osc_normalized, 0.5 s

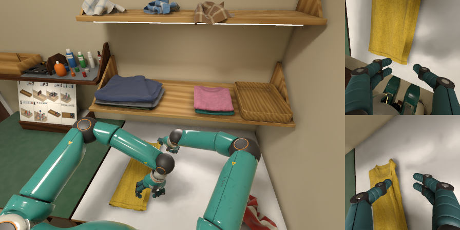R 642 -62 869, 50 31 -81, -14 -90 -42, 45, tips 0 -32 145, 12 31 147, -12 31 146. L 352 -26 876, 0 35 -94, 15 -93 -34, 45, tips 0 32 145, 12 -31 146, -12 -30 146. Base. Camera -28 -193 1601, 79 11 -60, 14 -99 -1

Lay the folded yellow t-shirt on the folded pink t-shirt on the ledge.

[-0.141, 0.001, 0.025, 0.041, 0.173, -0.266, -0.29, 0.000, -0.072, 0.000, 0.000, 0.071, 0.000, 0.000, 0.070, 0.000, 0.136, 0.280, 0.054, -0.088, -0.027, 0.308, -0.29, 0.000, 0.071, 0.000, 0.000, -0.071, 0.000, 0.000, -0.077, 0.000, 0.000, 0.000, 0.000]
